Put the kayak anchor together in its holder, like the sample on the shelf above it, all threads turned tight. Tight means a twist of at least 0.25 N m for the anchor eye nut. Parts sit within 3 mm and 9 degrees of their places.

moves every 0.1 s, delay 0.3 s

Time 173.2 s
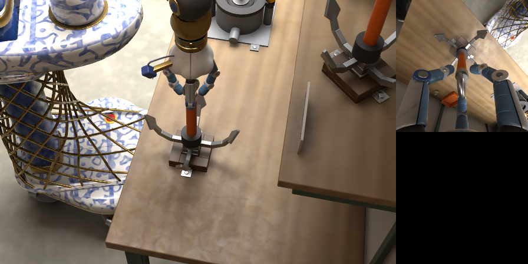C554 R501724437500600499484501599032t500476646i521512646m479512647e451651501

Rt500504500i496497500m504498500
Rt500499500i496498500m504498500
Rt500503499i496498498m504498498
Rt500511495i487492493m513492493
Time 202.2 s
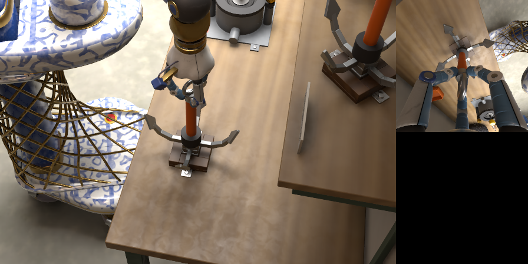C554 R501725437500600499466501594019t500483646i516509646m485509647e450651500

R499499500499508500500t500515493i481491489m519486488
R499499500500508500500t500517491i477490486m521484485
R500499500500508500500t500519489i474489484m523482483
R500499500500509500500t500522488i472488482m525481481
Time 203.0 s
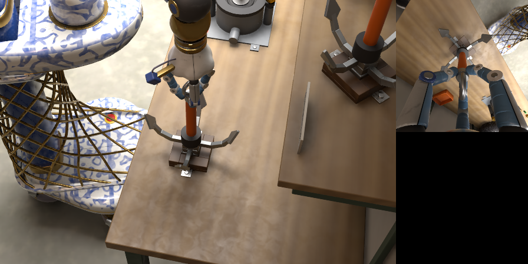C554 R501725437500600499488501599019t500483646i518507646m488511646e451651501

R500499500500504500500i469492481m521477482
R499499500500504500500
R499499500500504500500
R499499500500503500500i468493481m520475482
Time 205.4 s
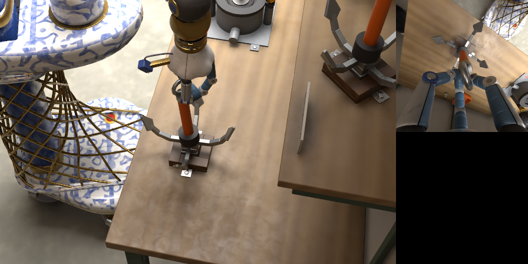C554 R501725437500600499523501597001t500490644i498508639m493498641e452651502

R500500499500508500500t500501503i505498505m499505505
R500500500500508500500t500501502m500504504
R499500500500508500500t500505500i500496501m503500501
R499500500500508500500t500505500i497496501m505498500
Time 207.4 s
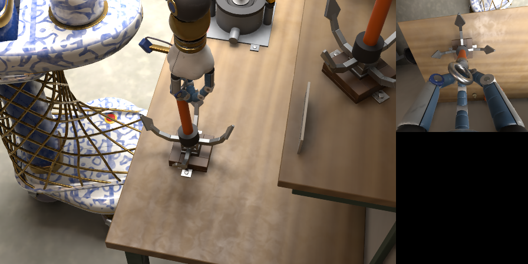C554 R501725437501600499576500565000t500494647i505505647m494504647e454651503

R499500501500508500500t500518489i478486483m523486482
R499500501500508500500t500520487i476484480m526485479
R500499501500508500500t500522485i474483477m528484476
R500499501500508500500t500517490i480487485m522488484
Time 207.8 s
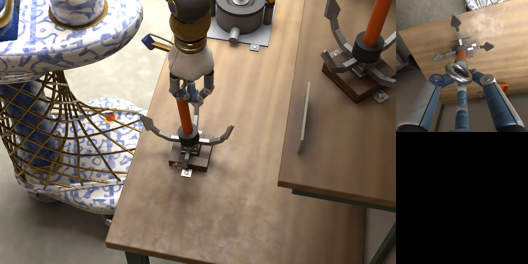C554 R501725437500600499583500556000t500495646i505505646m494503647e455651504

R500500501500507500500t500510494i489491492m514493491
Rt500503498i498496497m505498497
Rt500502498i499496498m504499497
Rt500502498
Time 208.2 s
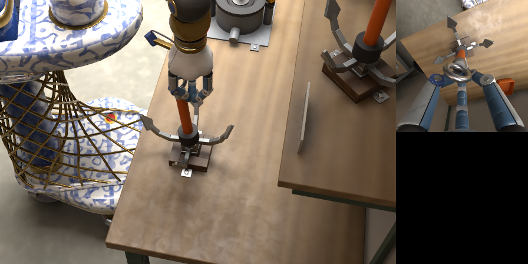C554 R501724437500600499589500545000t500495646i505505646m494503647e455651504

R499500500
Rt500499499i500498498m502500498
Rt500486501i511504501m490506501
Rt500476501i523511501m478514501
Rt500474501i526514501m475515501
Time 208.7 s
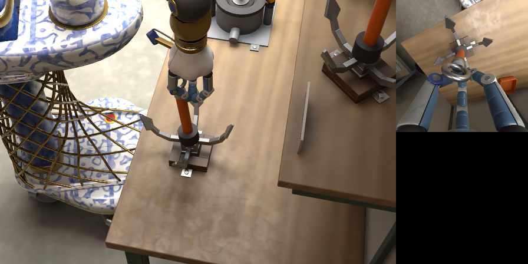C554 R501725437500600499590500544000t500493646i506505646m493504647e455651504

Rt500478500i519511500m481511500
Rt500481499
Rt500492500
Rt500499501i501501500m499500500
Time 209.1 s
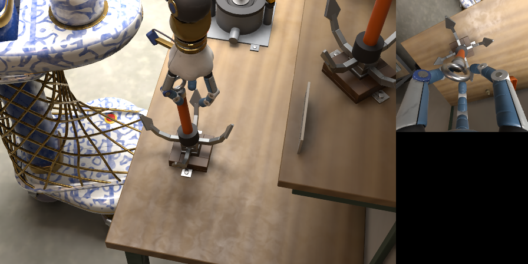C554 R501725437500600499590500544050t500468647i530516647m471518647e455651504

hold
Rt500504500i499500500m500499500
hold
hold
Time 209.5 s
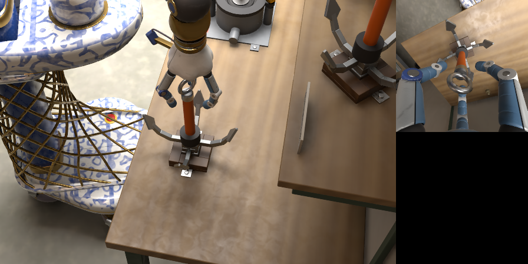C554 R501725437500600499590500544061t500460647i533518647m467520647e455651504

hold
hold
hold
hold
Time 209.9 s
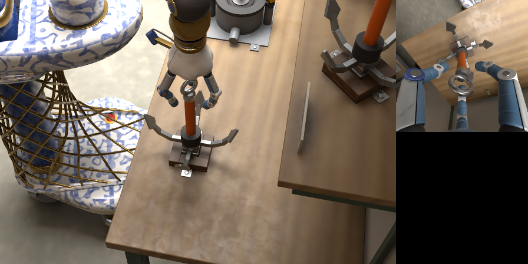C554 R501725437500600499590500544058t500463646i532518647m467519647e455651504

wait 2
R501499500t500504500i496498500m504498500
R502499501t500509500i491495500m509495500
Rt500512500i489494500m511494500
Rt500512500i489494500m511493500
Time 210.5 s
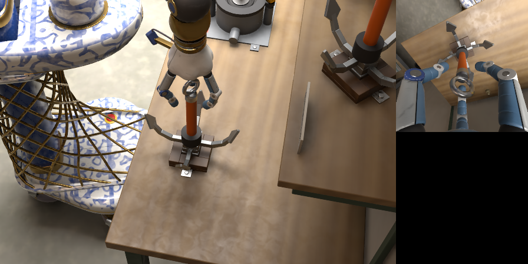C554 R501724437500600499590500544058t500463646i532518647m467519647e455651504

Rt500512500i489494500m511493500
Rt500503500i497498499m504498499
Rt500509496i488493494m513493494
Rt500516492i480489488m520489488
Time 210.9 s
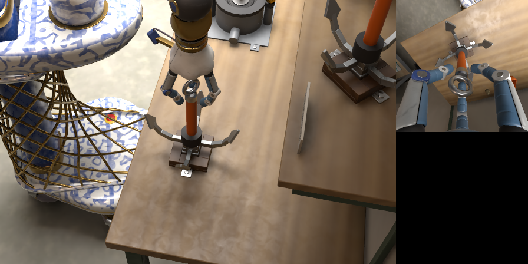C554 R501724437500600499590500544033t500476647i521512647m478512647e455651504

Ri480489489m519489489
Rt500514494i483490491m516491491
hold
hold
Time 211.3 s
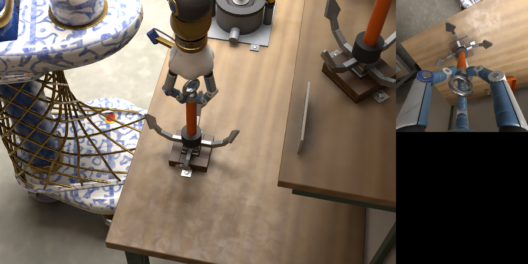C554 R501724437500600499590500544020t500481646i515509645m485508645e455651504

hold
R501498500
hold
Rt500515493i482489489m517490490
Rt500517491i480488487m519489488
R500499500t500519490i478486485m522488486
R500499500500502500500t500520489i476486484m523487485
R500499500500505500500
R500499500500507500500
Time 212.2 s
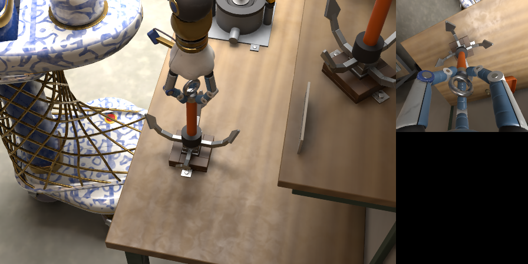C554 R501724437500600499590500544019t500481646i515509645m486508645e455651504

R500498500500508500500
R500498500500508500500
R501499501500508500500
R501499501500508500500
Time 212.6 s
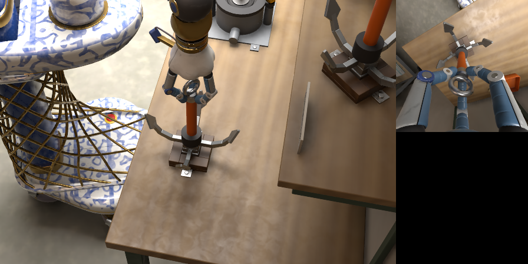C554 R501724437500600499594500535019t500481645i516508645m487509645e456651504

R500498501500508500500m520485485
R500498500500508500500
R500499500500509500500i473490483m519484485
R500499501499509500500
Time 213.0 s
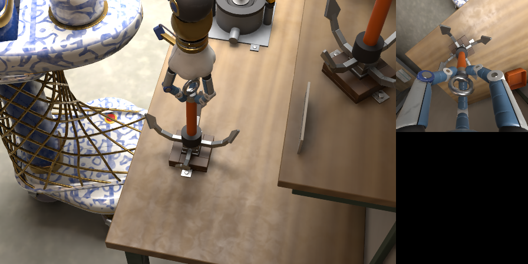C554 R501724437500600500597500524019t500481645i517506645m488510645e456651504

R500498501499508499500m518482486
R501498500500508499500
R500499500500509500500i472492483m517481485
R500499501500508500500
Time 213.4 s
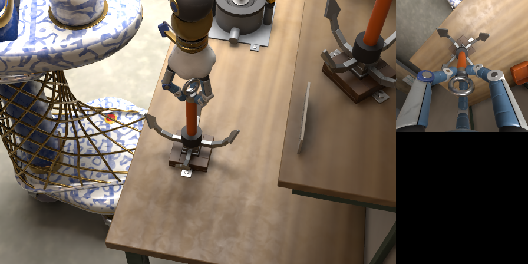C554 R501724437500600499599500512019t500481645i517505645m488511645e456651505

R500499501500505500500i471493483m516480485
R501499500500504500500
R501499500500503500500t501520489i471495483m516478485
R500498500500503500500
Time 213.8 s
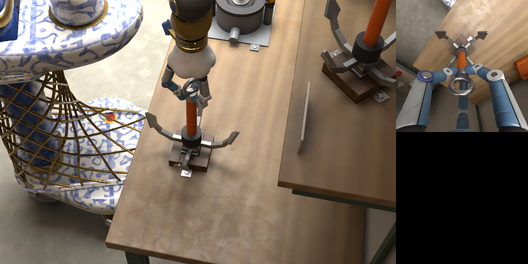C554 R501724437500600499600500503019t500481645i517505645m489511645e457651505

R500499500500503500500t501520489i474496485m519477483
R500499500500505500500i475497486m518476484
R500499500500507500500
R500499500500507500500
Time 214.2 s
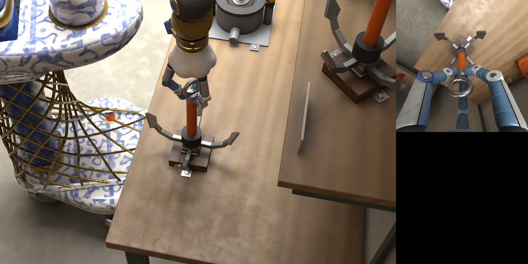C554 R501724437500600499600500499018t500481645i514505644m486511645e457651505

R500499499500505500500t501520489i475498486m518474483
R500499499500504500500
R500499500500504500500t501520489i475499486
R500499500500503500500t501521489i480494488m517474483
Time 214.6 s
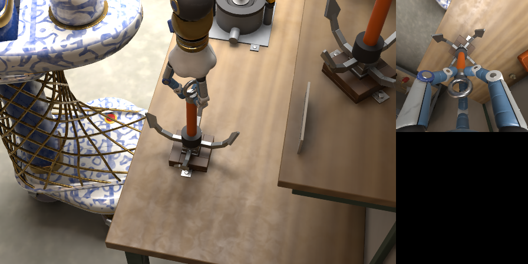C554 R501724437500600499600500491018t500481645i514504644m486512645e457651506

R500499500500503499500
R499499500500503499500i491486493
R499499500500503500500i498485496m515475483
R499499500500503500500t500523488i505486500
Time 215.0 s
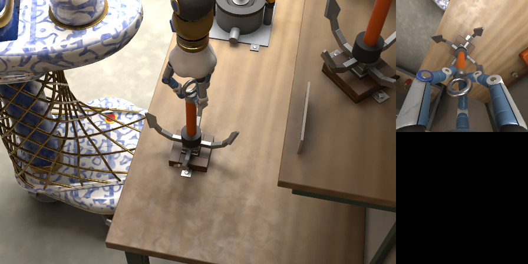C554 R502724437500600499599500486018t500479646i500514640m487509645e457651506

R500500500500503500500i506486501
R499500500500503500500t500525487i507486501m514477484
R500500501500503500500
R500500501500505500500i507485500m513478485
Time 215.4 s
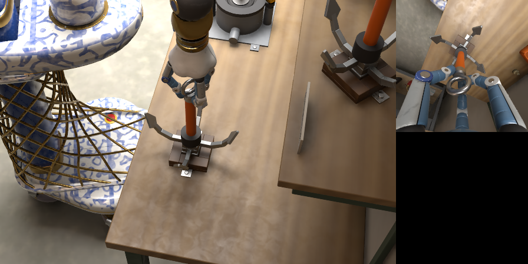C554 R501724437500600499598500482016t500477647i499512639m488507644e458651506

R500500501500507500500i507483500
R500500501500506500500t500520490i485481486m518501491
Rt500514493i484491488m516501494
Rt500513494i486495491
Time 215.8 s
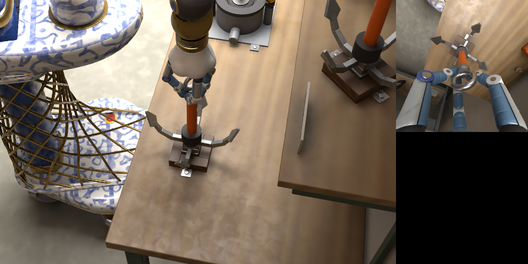C554 R502724437500600499597500475003t500488642i506503641m492494638e458652506

Rt500507497i494497496m509502498
R500500500t500501500i501500501m503505503
Rt500499500i503501502m500506503
Rt500490502i512506504m490509505
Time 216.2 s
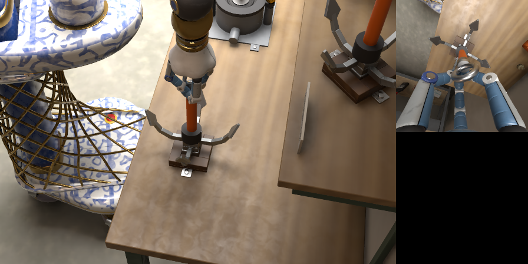C554 R501724437500600499596500472000t500490643i503502640m493497639e458651506

Rt500479502i523512505m480515505
Rt500476503i525512505m477517505
Ri525512503
Ri519508501
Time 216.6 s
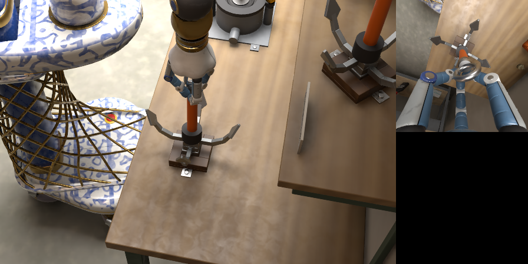C554 R501724437500600499596500472016t500481645i511509644m485505644e458652506

Rt500497500i509504500m496503500
Ri501500500
Ri496498500
hold
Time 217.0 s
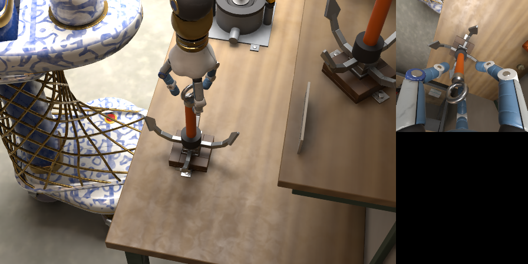C554 R501724437500600499596500472060t500464647i536520647m469518647e458651506

hold
hold
hold
hold
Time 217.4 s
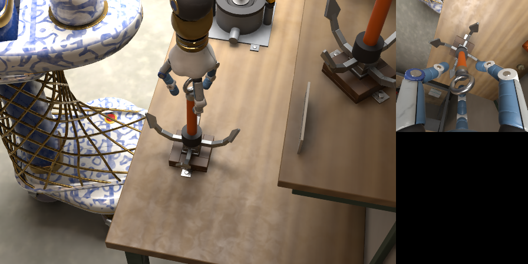C554 R501724437500600499596500472058t500463647i533519647m468518647e458651506

hold
hold
hold
hold
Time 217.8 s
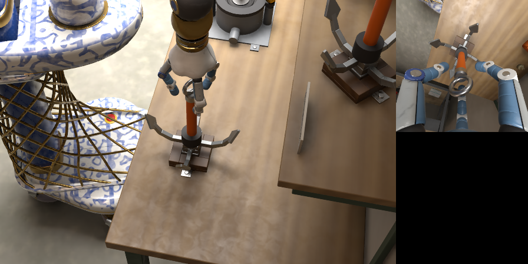C554 R501724437500600499596500472058t500463647i532519647m468518647e458651506

R498496500501495500500
R497493500501491500500
R496492500500490500500
R496492500500489500500t500503500i497499500m503498500
R496492500501489500500t500508500i493496500m508496500
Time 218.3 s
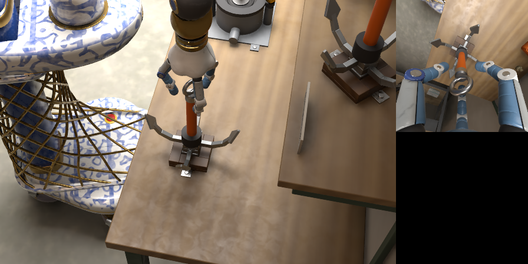C554 R501723437500600500598500479058t500463647i532519647m468518647e457651506

R496492500501489500500t500512500i490494500m511494500
R497492500500489500500t500511500i490494500m510494500
R497492500500490500500t500506498i493496497m507496497
R498495500t500501500i499499500m502499500
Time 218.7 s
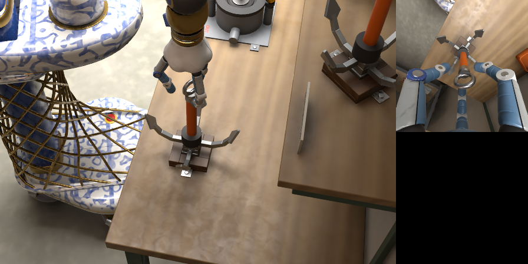C554 R499719437500600500600500495045t500470647i527516647m474515647e456650506

R499498500t500502499i497498499m503498499
R500499500500500500500t500510497i489493496m512493496
Rt500501501i500500501m500500501
Rt500502500i497498499m503498499
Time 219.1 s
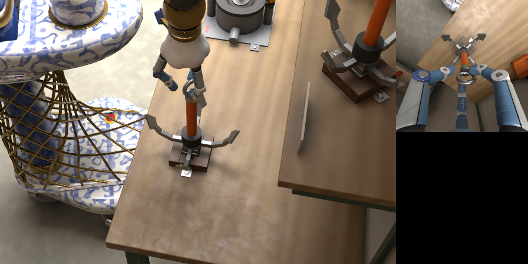C554 R498717437500600500600500504032t500476646i521512646m480512646e455650506

Rt500496503i505503503m494503503
Rt500498501m497502501
hold
Rt500497500i502502500m497502500
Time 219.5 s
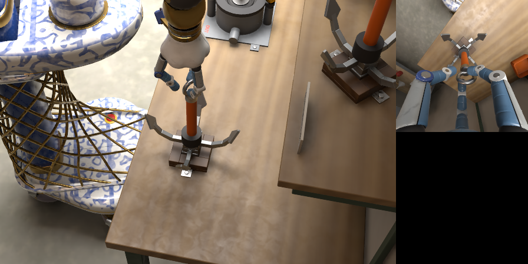C554 R498717437500600500600500504023t500479646i517510645m484509645e455650506

R500500500500505500500t500498500
R500500501500509500500i501501500
R500500501500511500500
R500500501500512500500
R500500500500510500500
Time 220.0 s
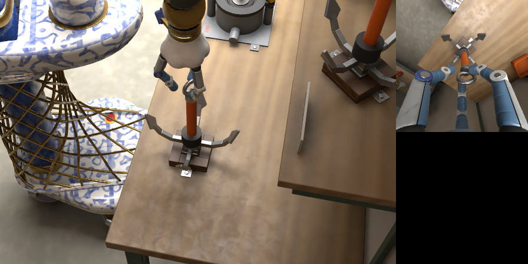C554 R498717437500600500600500501031t500476647i520512646m480512646e455650506

R500500501500508500500
R500500501500508500500
R500499501500508500500
R500499501500508500500
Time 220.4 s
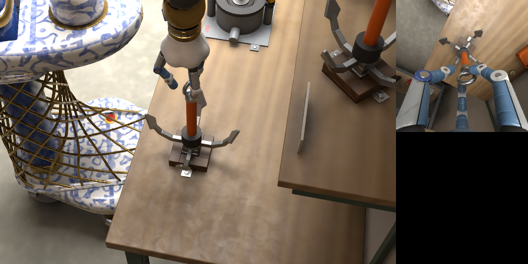C554 R498717437500600500599500485032t500476647i521512647m479512646e455650506

R500500501500508500500
R500500500500508500500
R501500500500508500500
R501500501500508500500
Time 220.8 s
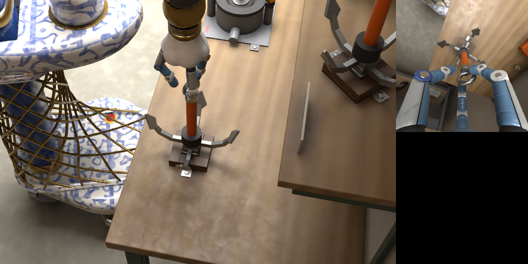C554 R498717438500600500596500472032t500476647i521512647m479512646e456650507

R500500501500508500500
R500499501500508500500
R501500501500508500500
R501500501500508500500i499502500
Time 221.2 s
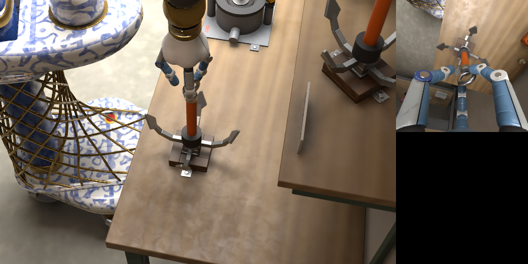C554 R498717438500600500592500460032t500476647i521511647m479513646e456650507

R500500500500508500500m501498500
R500500500500509500500i499503500
R500500500500509500500i499504500m502497500
R500500500500508500500i498505500m502496499
